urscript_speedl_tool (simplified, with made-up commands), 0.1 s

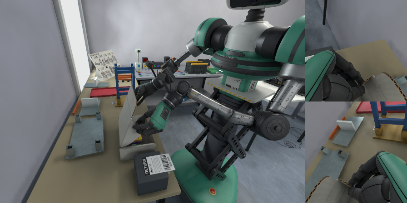R -94 331 610, -61 60 -52, -45 28 85, 0, tips 15 38 124, 20 52 126, 4 54 124, -12 53 121, -27 50 110. L -46 331 414, -78 59 20, 3 -28 96, 1, tips 16 -37 124, 21 -53 125, 4 -52 124, -12 -48 122, -28 -49 109. Base. Camera 501, 2 47 88, 100 -4 0

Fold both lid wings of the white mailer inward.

right: speedl(in_tool([-0.064, 0.009, -0.005, 0.08, 0.48, -0.30]), a=5)
right: rq_move(255)
right: set_thumb([0.000, 0.000, 0.000])
right: set_index([0.000, 0.000, 0.000])
right: set_middle([0.000, 0.000, 0.000])
right: set_ring([0.000, 0.000, 0.000])
right: set_little([0.000, 0.000, 0.000])
left: speedl(in_tool([-0.063, 0.010, -0.013, -0.10, 0.42, 0.28]), a=5)
left: rq_move(255)
left: set_thumb([0.000, 0.000, 0.000])
left: set_index([0.000, 0.000, 0.000])
left: set_middle([0.000, 0.000, 0.000])
left: set_ring([0.000, 0.000, 0.000])
left: set_little([0.000, 0.000, 0.000])
set_base([0.000, 0.000, 0.00])
